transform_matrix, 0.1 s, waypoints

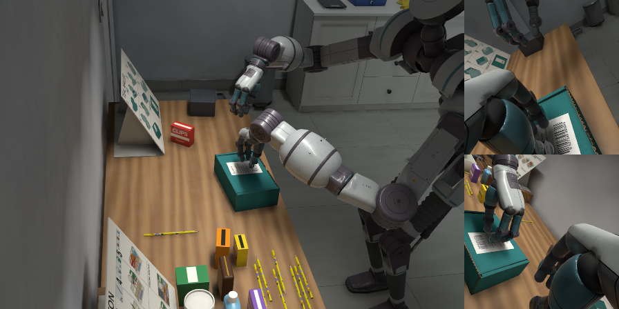R 698 -206 186, 16 14 -98, 76 62 21, 22, tips 22 37 153, 30 79 154, 5 79 154. L 724 5 111, 1 -5 -100, -19 98 -5, 20, tips 21 -38 153, 30 -79 155, 6 -78 155. Base. Camera 1209 1432 1147, -23 -79 -56, -97 24 7
right matrix: -0.634 0.756 0.161 0.698 0.773 0.619 0.136 -0.206 0.003 0.211 -0.977 0.186; gripper: 0.022; thumb: 0.022 0.037 0.153; index: 0.030 0.079 0.154; middle: 0.005 0.079 0.154
left matrix: -0.981 -0.193 0.011 0.724 -0.193 0.980 -0.049 0.005 -0.001 -0.050 -0.999 0.111; gripper: 0.020; thumb: 0.021 -0.038 0.153; index: 0.030 -0.079 0.155; middle: 0.006 -0.078 0.155
base: 0.000 0.000 0.000

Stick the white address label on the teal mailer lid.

right matrix: -0.631 0.758 0.166 0.698 0.776 0.616 0.136 -0.205 0.001 0.215 -0.977 0.186; gripper: 0.023; thumb: 0.021 0.036 0.153; index: 0.030 0.080 0.154
left matrix: -0.981 -0.192 0.008 0.698 -0.192 0.980 -0.050 0.001 0.002 -0.051 -0.999 0.101; gripper: 0.021; thumb: 0.022 -0.038 0.154; index: 0.030 -0.079 0.154; middle: 0.005 -0.079 0.155
